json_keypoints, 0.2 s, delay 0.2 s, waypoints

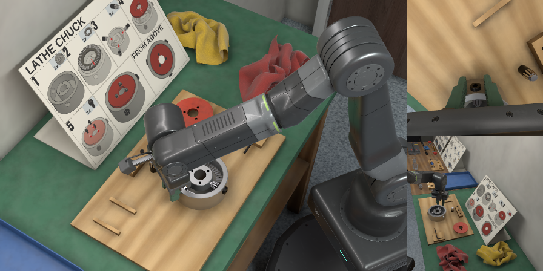R 527 -157 55, 1 0 -100, 9 -100 0, 28. Camera 715 489 1147, -23 -55 -80, -92 39 -1
{"arm": {"points": [526.4, -156.3, 175.2, 525.1, -132.9, 55.1, 529.5, -180.3, 55.2]}}

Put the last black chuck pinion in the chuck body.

{"arm": {"points": [526.8, -156.0, 185.2, 524.8, -132.8, 65.1, 529.9, -180.4, 65.3]}}
